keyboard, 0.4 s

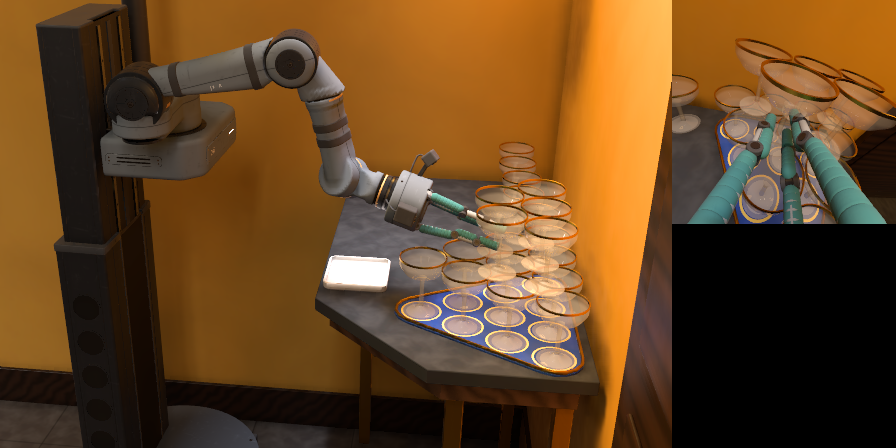R 292 650 1428, 93 28 -25, 10 -83 -55, 25. Base. Camera 801, 0 40 91, 100 -1 0

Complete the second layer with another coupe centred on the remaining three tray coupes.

> a26 r6 w7
